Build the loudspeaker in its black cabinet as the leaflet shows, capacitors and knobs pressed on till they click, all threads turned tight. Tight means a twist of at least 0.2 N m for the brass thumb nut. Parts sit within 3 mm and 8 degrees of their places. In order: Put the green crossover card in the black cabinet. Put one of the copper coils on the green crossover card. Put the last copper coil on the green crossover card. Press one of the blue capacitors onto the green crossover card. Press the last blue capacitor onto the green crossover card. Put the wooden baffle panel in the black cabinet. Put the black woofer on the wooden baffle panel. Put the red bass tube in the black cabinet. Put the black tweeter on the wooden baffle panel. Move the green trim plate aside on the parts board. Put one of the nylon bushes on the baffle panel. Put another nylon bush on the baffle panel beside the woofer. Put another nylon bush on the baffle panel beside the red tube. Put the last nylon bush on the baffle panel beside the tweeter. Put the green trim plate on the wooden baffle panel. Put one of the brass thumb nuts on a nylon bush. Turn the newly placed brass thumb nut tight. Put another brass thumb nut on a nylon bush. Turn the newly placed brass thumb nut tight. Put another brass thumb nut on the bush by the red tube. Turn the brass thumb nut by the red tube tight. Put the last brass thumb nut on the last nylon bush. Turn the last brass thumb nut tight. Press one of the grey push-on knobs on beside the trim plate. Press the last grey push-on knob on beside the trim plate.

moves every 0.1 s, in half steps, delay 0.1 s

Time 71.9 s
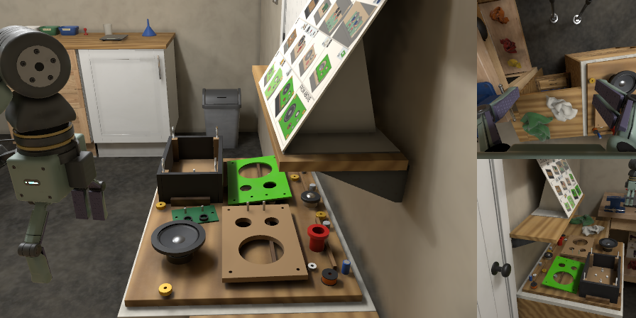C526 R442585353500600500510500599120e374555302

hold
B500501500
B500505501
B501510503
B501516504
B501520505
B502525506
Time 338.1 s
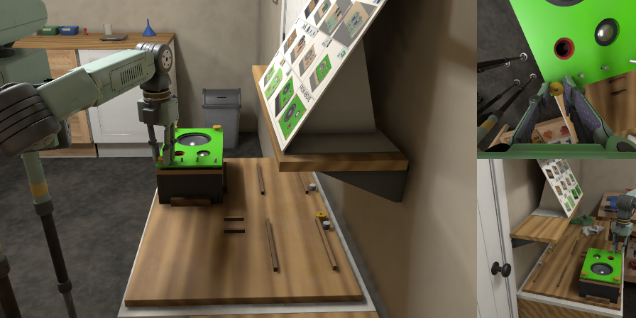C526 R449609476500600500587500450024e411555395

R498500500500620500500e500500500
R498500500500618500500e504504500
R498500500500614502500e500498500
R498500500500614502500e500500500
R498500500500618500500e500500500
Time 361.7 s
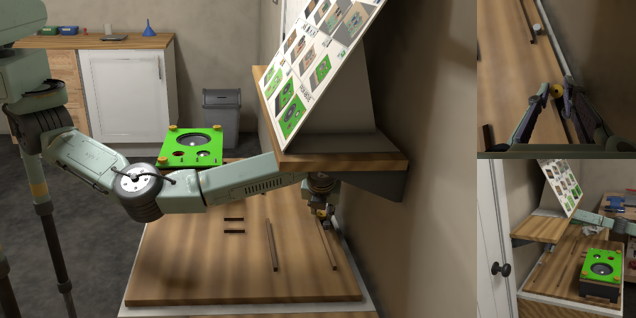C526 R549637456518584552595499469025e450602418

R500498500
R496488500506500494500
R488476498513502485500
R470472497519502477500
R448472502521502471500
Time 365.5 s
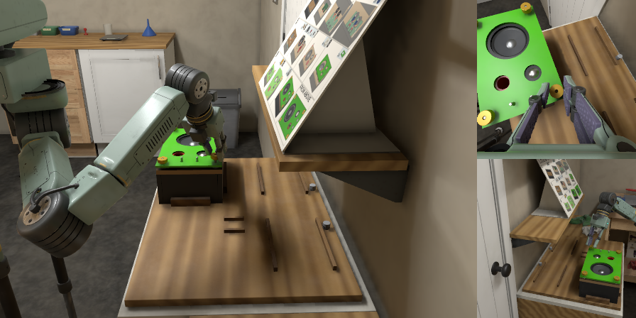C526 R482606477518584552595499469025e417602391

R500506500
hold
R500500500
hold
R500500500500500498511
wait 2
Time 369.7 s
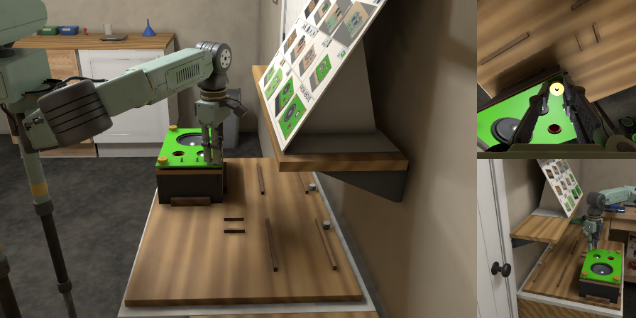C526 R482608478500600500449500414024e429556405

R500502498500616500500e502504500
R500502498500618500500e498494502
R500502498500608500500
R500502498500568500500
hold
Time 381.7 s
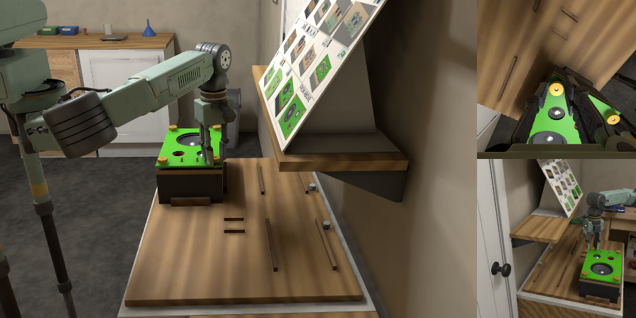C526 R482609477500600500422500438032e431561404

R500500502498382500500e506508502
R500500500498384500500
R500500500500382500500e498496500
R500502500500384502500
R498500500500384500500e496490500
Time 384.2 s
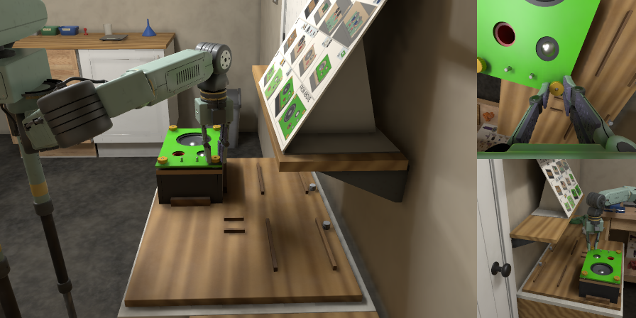C526 R482609478500600500597500523024e429556405

R500500500500618500500e502502500
R500500500500618500500e498494502
R500500500500616500500e502502502
R500500500500616500500e498494502
R500500500500616500500e502502500
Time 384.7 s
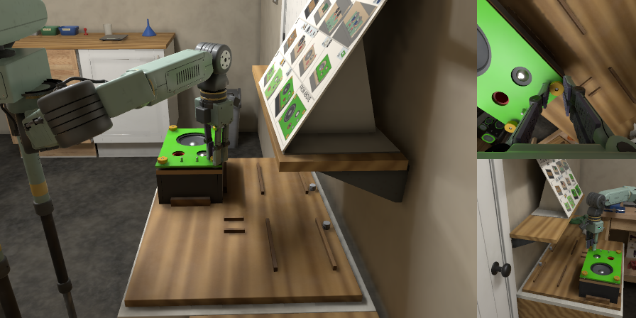C526 R482609478500600500567500426024e429556405

R500500500500616500500e498496500
R500500500500616500500e502504500
R500500498500616500500e502506500
R500500498500618500500e502504500
R500500500500616500500e500500500
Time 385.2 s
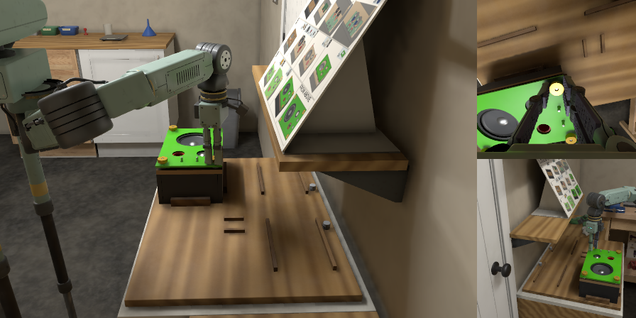C526 R482609478500600500469500405024e429557405

R500500500500618500500e500500500
R500500500500618500500e500500500
R500500498500614500500e500498500
R500500498500614500500
R500500498500610500500e486466509
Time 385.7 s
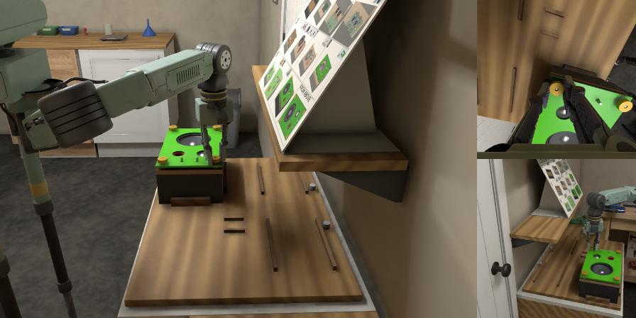C526 R482609478500600500402500480024e429557405

R500500500500572500500
hold
R500500500500504500500
hold
R500500500500500500510
R500500500500496500508
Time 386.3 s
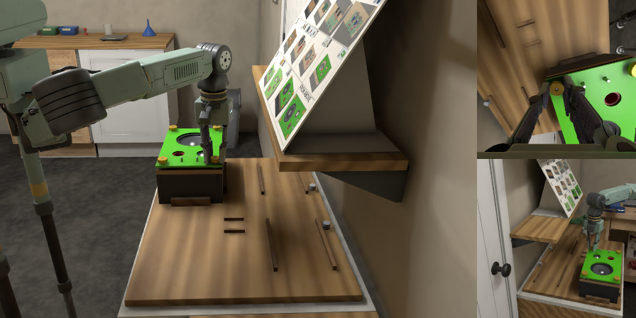C526 R482609477500600500402500522023e427552406

R500500500500484500500
R500500500500446500500
R500500500500408500500
R500500500500388500500e520548491
R502500500500386500500
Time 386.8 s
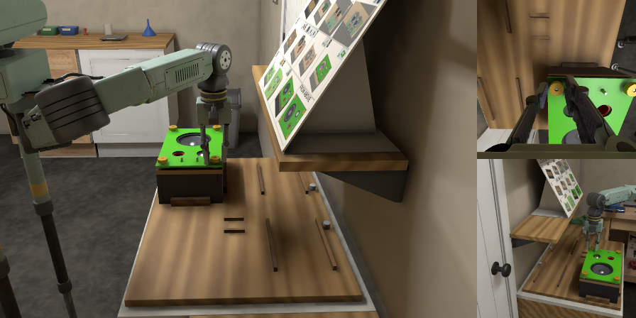C526 R482609477500600500401500485032e429556405

R500500500500382500500
R500500502500382500500
R500502502498384500500e506512500
R500500500498384500500
R498500500500386500500e496492500
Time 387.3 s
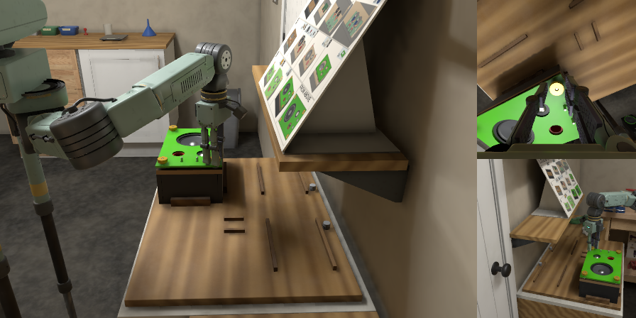C526 R483609478500600500465500406032e433565404

R500500500500384500500
R500500498500382500500e496492500
R500500500500384500500e500500500
R500500500500386500500e500500500
R500500500500382500500e500500500
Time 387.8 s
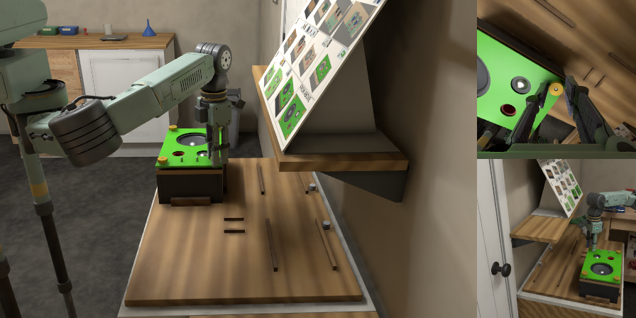C526 R482609477500600500571499429032e433565404

R500500500500382500500
R500500500500382500500e500500500
R500502500500386500500e498496500
R500500498498384500500e496486502
R500500500500384500500
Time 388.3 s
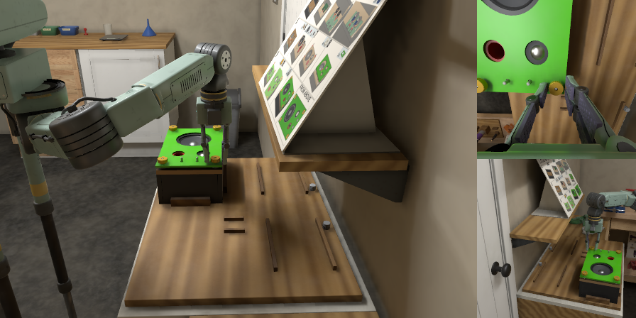C526 R483609477501600500599499517032e433565404

R500500500500384502500e498494500
R500500500500382502500
R500498498500392500468e500500500
R500500500500434500500
R500502500500488500500
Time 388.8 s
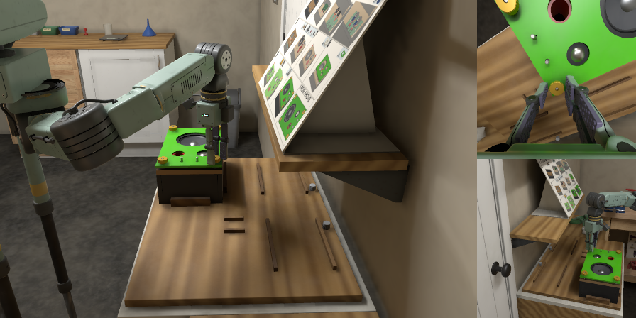C526 R482609477500600500535500594032e433566404

R500500502500548500500
R500500498500592500500e484462503
R500500498500614500500
R500500500498620500500
R500500500498618500500e492480502
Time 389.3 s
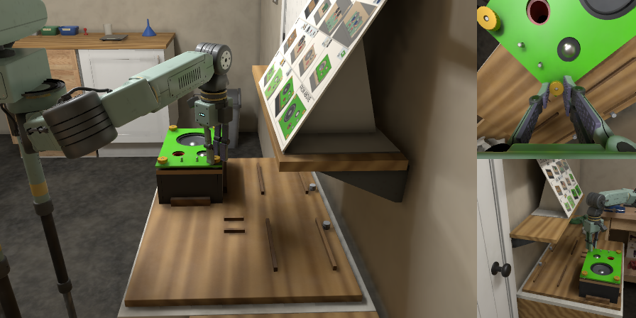C526 R482609477500600500579500561024e430557405

R500500500500616500500e496488502
R500500500500616500500e500500500
R500500500500618500500e498494502
R500500500500616500500e502504500
R500500500500616500500e498496500
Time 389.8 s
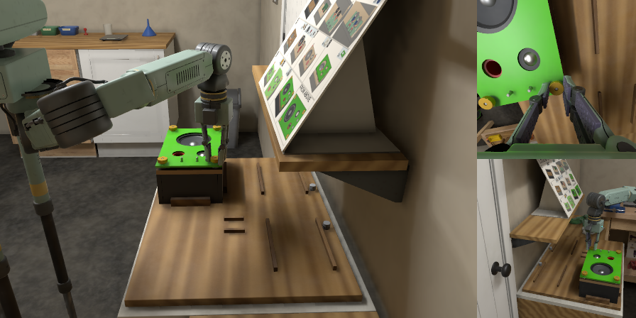C526 R482609477500600500595500470024e429556405

R500500500500618500500e502504500
R500500500500616500500e502504500
R500500500500618500500e504506500
R502500500500616500500e500498502
R502500500500616500500e502502500
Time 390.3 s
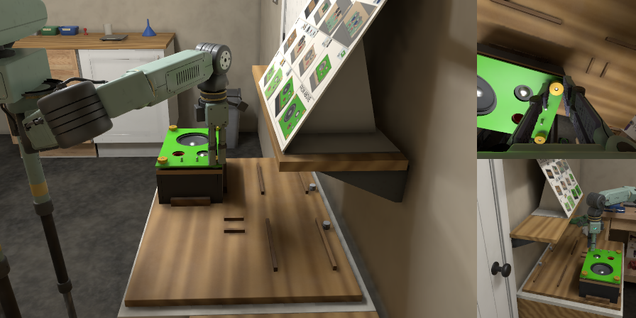C526 R482609478500600500510500401024e429557405

R502500500500616500500e498496500
R502500500500618500500e500500500
R502500500500616500500e498498500
R502500498500618500500e500500500
R502500498500618500500e496488502
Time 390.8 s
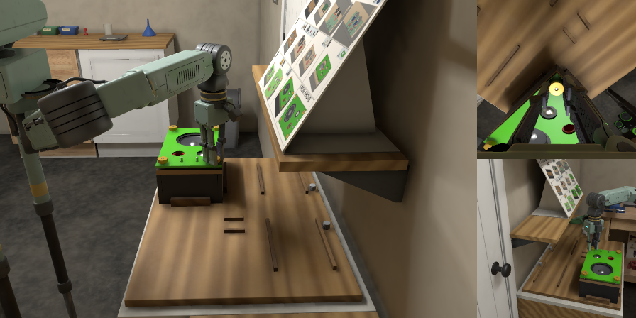C526 R482609478500600500425500434024e429556405

R502500498500616500500e500498500
R502500498500608500500e496494500
R502500498500568500500
R502500498500528500500
hold
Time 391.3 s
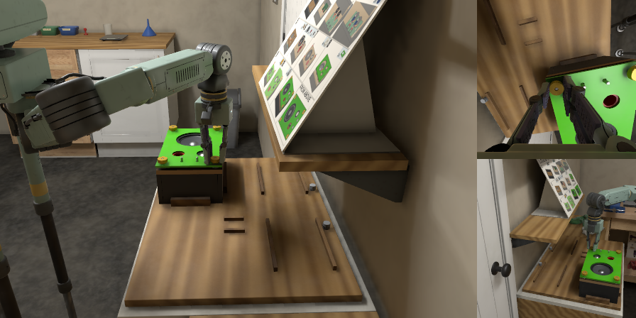C526 R482609478500600500402500522024e428554405

hold
R500500498500496500510
R500500498500484500508
R500500500500444500500
R500500502500404500500
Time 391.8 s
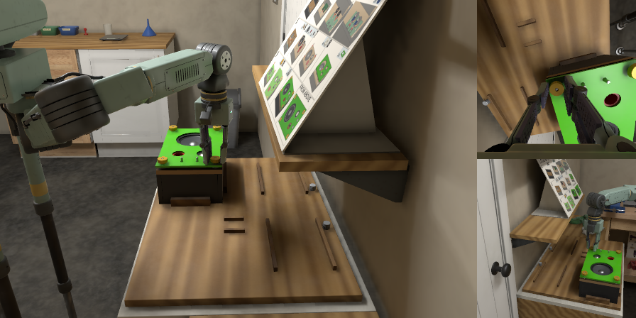C526 R482609477500600500401500513032e429556405

R502500500500384500500e522548495
R500500500500378500500
R500500502500380500500
R500502502500378500500e506512500
R500500500500380500500e500502500
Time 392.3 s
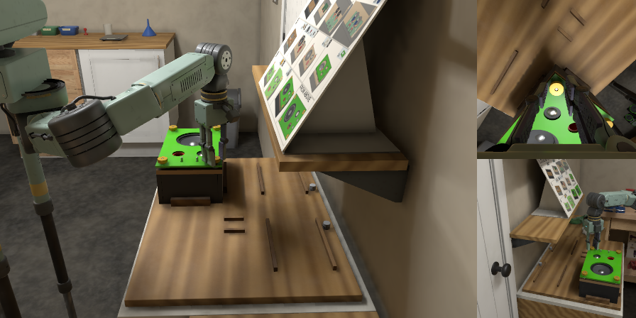C526 R482609478500600500431500427032e433565404

R498500498500378498500e496494500
R500500500500380500500
R500500500500380500500e498494500
R500500500500380500500
R498500500500378500500e496490500
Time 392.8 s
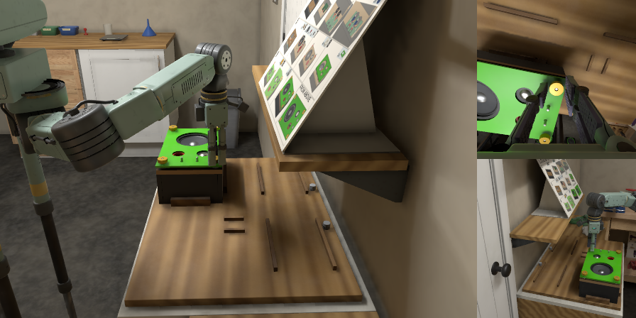C526 R483609477500600500544500410032e433566404

R500500500500380500500e500500500
R500500500500378500500e496490500
R500500500500376500500e500502500
R500500500500378500500e498496500
R500500500500380500500e500504498
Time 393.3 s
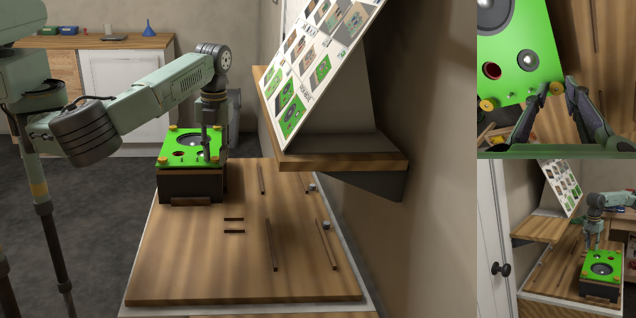C526 R482609477500600500599500488032e433565404

R500500498500378500500e498496500
R500500500500376500500e500500500
R500500500500378500500e502506500
R500500500500382500500e502504500
R500500500500388500468
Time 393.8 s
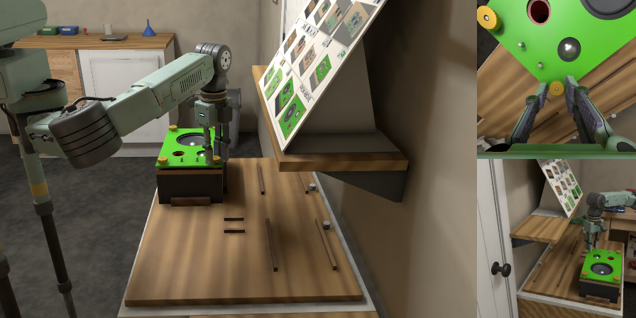C526 R482609477500600500555500583032e433566404

R500500500500430500500
R500502500500488500500e498496500
R500500500498548500500
R500500500498592500500
R500500500500612500500
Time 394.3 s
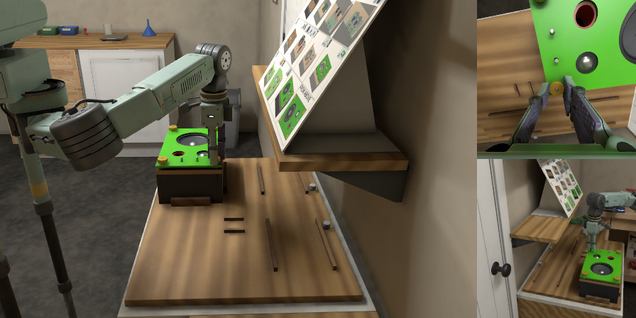C526 R482609477500600500520500598024e433565404

R500500500500616500500
R500500500500614500500
R500500500500616500500e492482502
R500500500500616500500e498496500
R500500498500614500500e502508498
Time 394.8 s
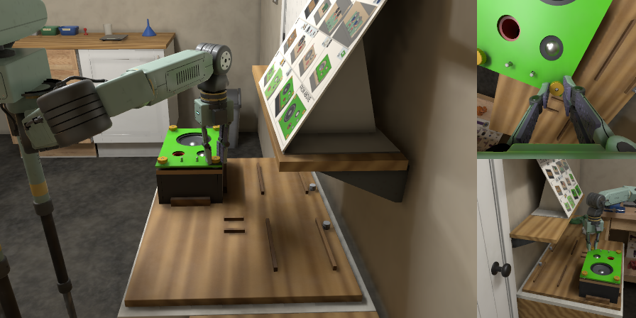C526 R482610478500600500594500533024e429556405

R500500498500614500500e500500500
R500500500500614500500e502504500
R500500500500616500500e500498502
R500500500500616500500e502504500
R500500498500614500500e500500500
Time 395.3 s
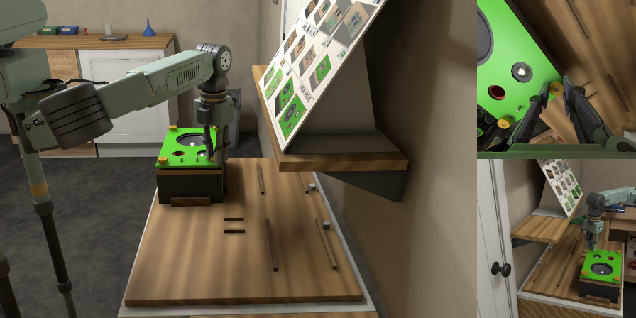C526 R482610478500600500576500435024e429557405

R500500498500614500500e502504500
R498500498500602500500
R498500500500594500500e500496502
R498500500500590502500e502502500
R502500500500588500500
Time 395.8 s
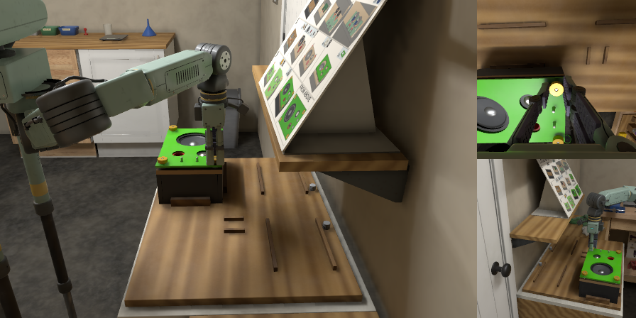C526 R482610478501600500484500401024e429557405

R502500498500588500500e500500500
R500500498500586500500e502506500
R500500500500588500500e502504500
R500500500500582500500e504506500
R500500500500552500500
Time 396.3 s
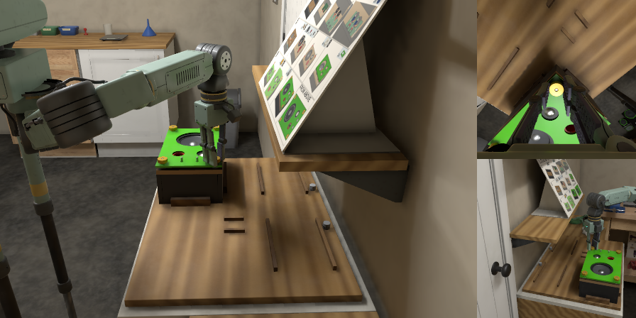C526 R482610478500600500419500442024e430557405

R500500498500520500500
hold
hold
R500500500500532500500
R500500500500564500500e494484504
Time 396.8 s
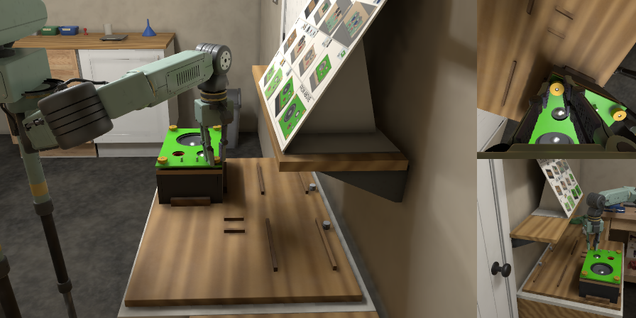C526 R483610478500600500411500455024e429557405

R500500500500576500500e502504500
R500500500500570500500e504508500
R500500500500544500500
hold
R502500500500504500500
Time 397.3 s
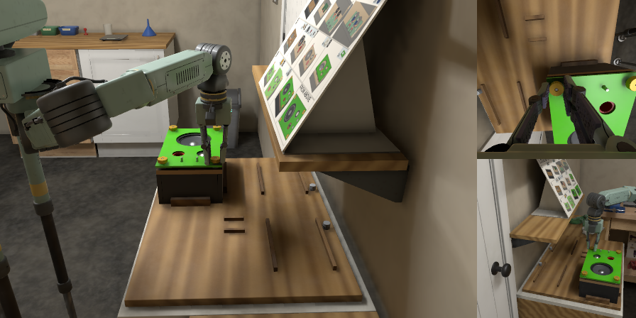C526 R482610477500600500400500506025e429556405

hold
R500500500500498500510
R500500500500496500508
R500498500500486500500
R500498500500452500500
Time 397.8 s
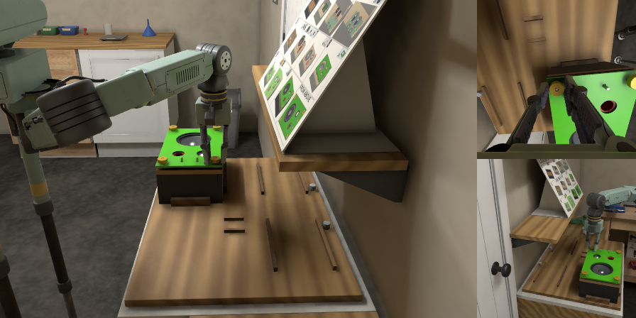C526 R482610477500600500400500506031e429556405

R500500500500418500500
R500502500500402500500
R500500502500398500500e518542497
R500500502500398500500
R500502500498398500500e506510500
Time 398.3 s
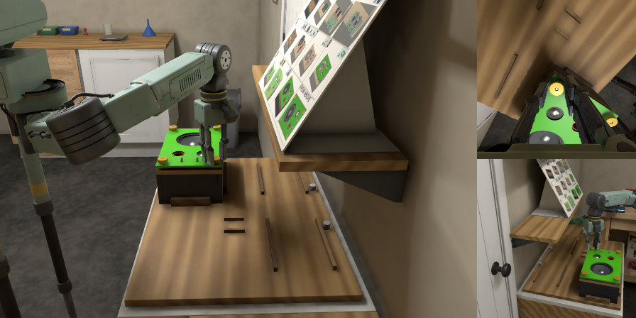C526 R482609478500600500424500435032e432563404

R500500500498396500500e502500500
R498500500500400500500e498492502
R500500500500398500500e498498500
R500500498500398500500
R500500500500396500500e498496500
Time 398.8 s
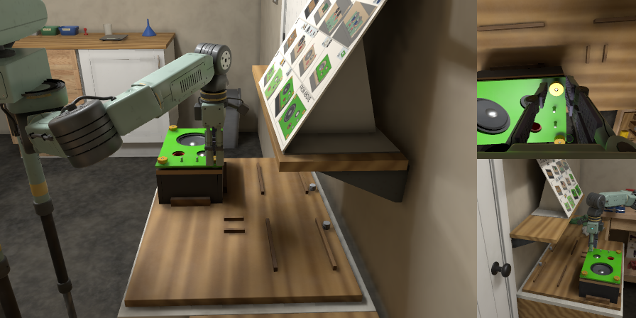C526 R482609477500600500517500402032e433566404

R500500500500406500468
R500500500500442500500
R500500500500490500500
R500500500500544500500
R502500500500582500500
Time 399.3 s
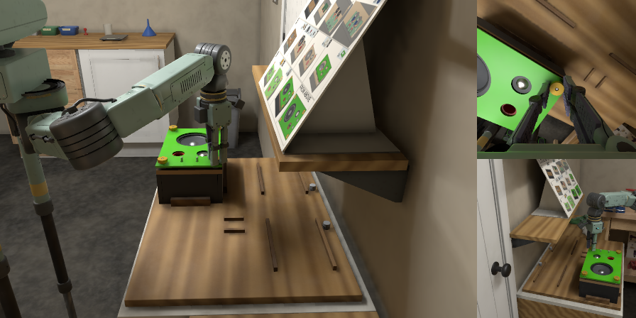C526 R482609478500600500553500415024e433566404

R502500498500600500500
R500500498500602500500
R500500500500604500500
R500500500500602500500e496488502
R502500498498596500500
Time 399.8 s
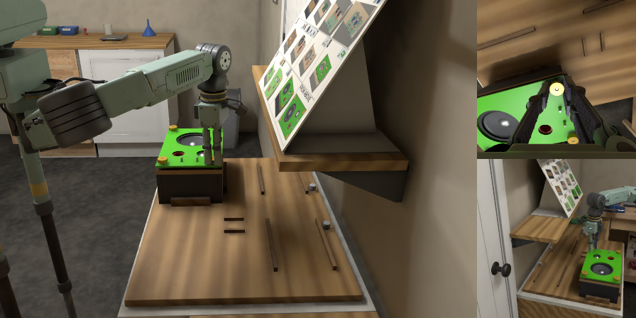C526 R482609478500600500458500409024e429556405

R500500498500590500500e500502500
R500500500500586500500e502508498
R500500502500586500500e502502500
R500500500500588500500e504506500
R500500498500588500500
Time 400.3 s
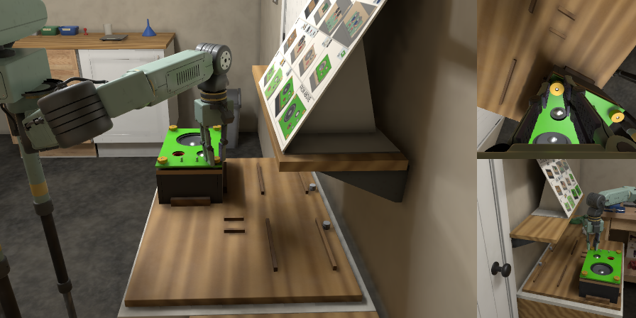C526 R482609478500600500409500459024e429557405

R500500500500586500500e492480504
R500500500500582500500
R502500500500550500500
R500500498500520500500
hold
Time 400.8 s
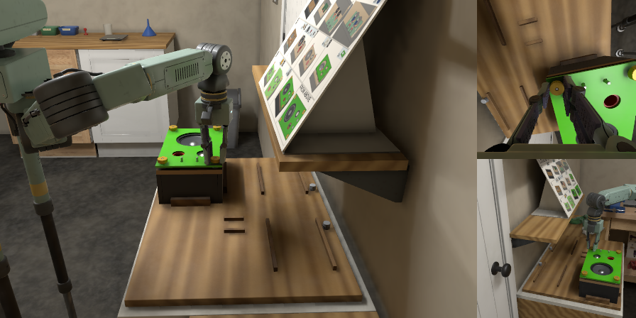C526 R483610478500600500402500519024e428553406

hold
R500500500500496500510
R500500500500488500508
R500500500500466500500
R500500500500446500500
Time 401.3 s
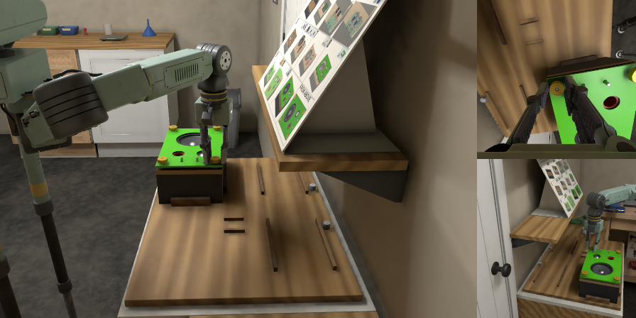C526 R483609477500600500401500513031e428553405

R500500500500436500500
R500500500500438500468
hold
R500500500500500500500
R500500500500532500500e498492502
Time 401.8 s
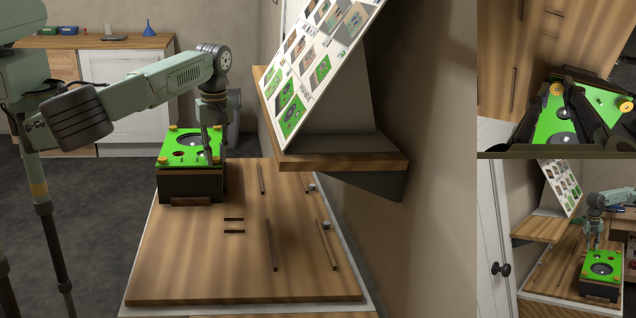C526 R483609477500600500404500470024e430558404

R500500500500556500500
R500500502500570500500
R500500502500566500500
R502500500500544500500
hold
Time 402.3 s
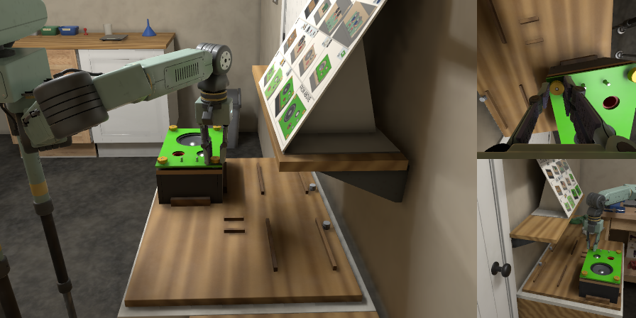C526 R483609478500600500402500519024e428553406

hold
hold
R500500500500496500510
R500500500500488500508
R500500500500466500500
R500500500500444500500e512528496
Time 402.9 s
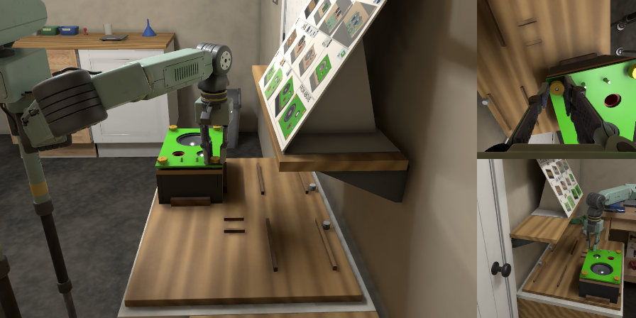C526 R483609477500600500402500518028e428552406

R500500500500434500500
R500500500500436500468
hold
R500500500500496500500
R500502500500532500500
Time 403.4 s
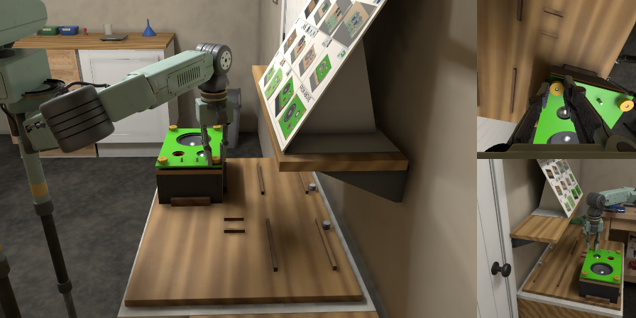C526 R482609477500600500404500471024e430558404

R500502500500558500500
R500500502500568500500e492476506
R502500502500566500500
R502500500500544500500
hold
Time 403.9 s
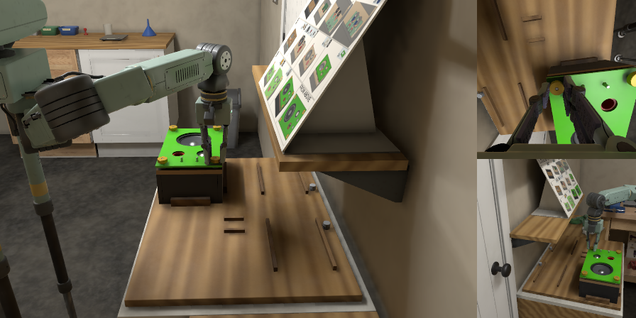C526 R482609478500600500401500515024e428553405

hold
hold
R500500500500502500510
hold
hold
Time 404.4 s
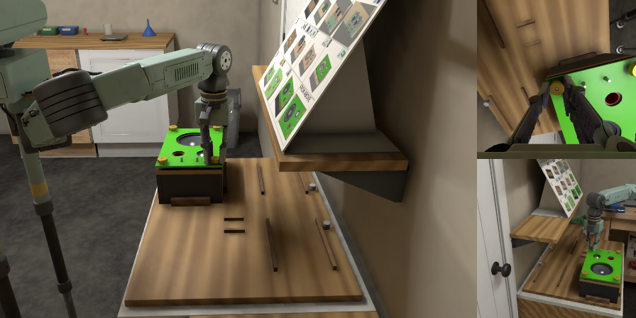C526 R483609477500600500403500523025e428552406

hold
hold
hold
R502490500500498498500
R506474500502494494500
R514468503504486490500
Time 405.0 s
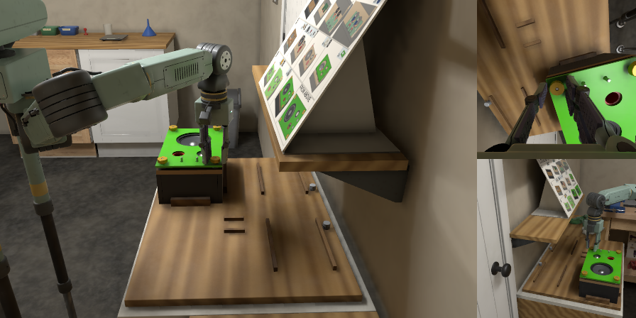C526 R483609477501600500403500523034e427552406

R526478505503474486500
R540490508503462482500
R551500512503450476500
R557508514501444470494
R561518516499440466500
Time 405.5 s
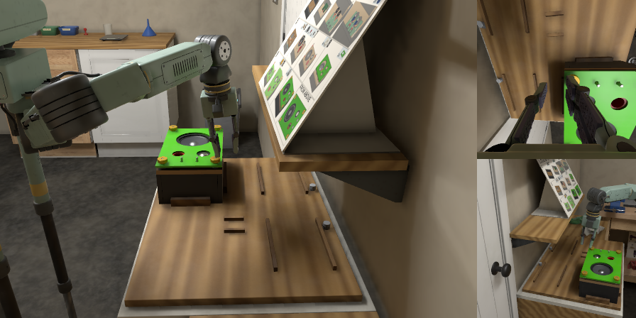C526 R491604479514599505401514496034e428555405

R563524518497438464500
R561528516493440462500
R561530516488442460500
R561532516486442459500
R561532518482442461500
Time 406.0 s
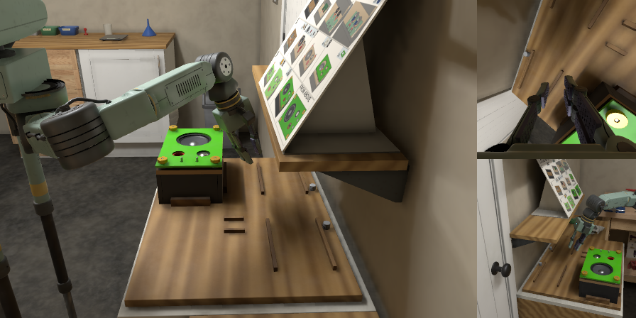C526 R507610483539591515427541445028e430566402

R563528516478444461500
R567526515472444461500
R569524515470448461500
R571524515467448463500
R571528515465448463500
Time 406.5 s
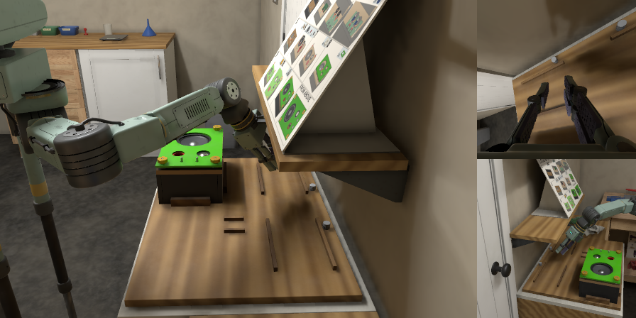C526 R524617488559578522479541411028e434574402

R577532515461450466500
R579534515461452470500
R575534515463456475500
R558534510471466487500
R538528504480478495500
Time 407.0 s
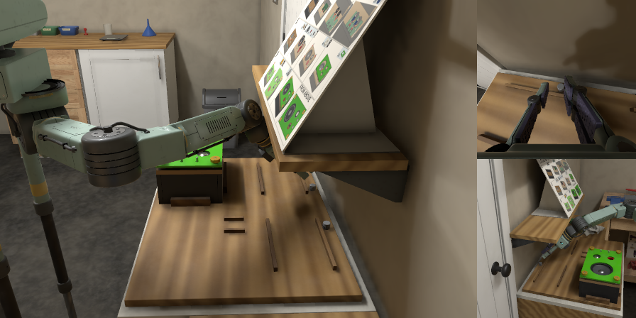C526 R544625492568568526529508405028e442577408

R516516501
R502508500
R500504498500500500500
hold
hold
